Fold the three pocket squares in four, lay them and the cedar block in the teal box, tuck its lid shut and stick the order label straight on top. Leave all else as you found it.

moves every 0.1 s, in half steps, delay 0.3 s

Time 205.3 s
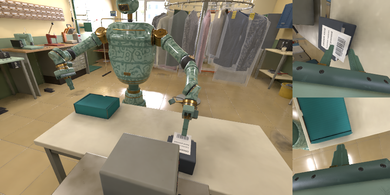C528 R382596453532592477468487406000e348558535 L541613366476574437526567569034e568553470

L499494502500500500493
L500502500500500500493
L500502500500500500493
L499500502500500500496
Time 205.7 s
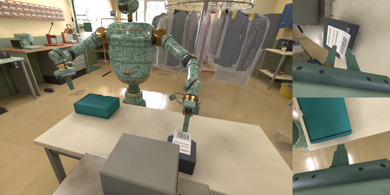C528 R382596453532592477468487406000e348558535 L541608366476574437526567569023e570551470

L499500502500500500494
hold
L500500500500500500497
hold
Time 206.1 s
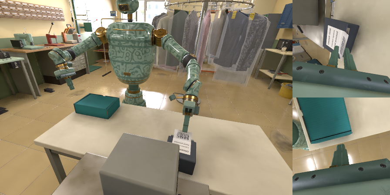C528 R382596453532592477468487406000e348558535 L541608366476574437526567570010e570552470

L500498500500500500497
hold
L501496503
L500486500
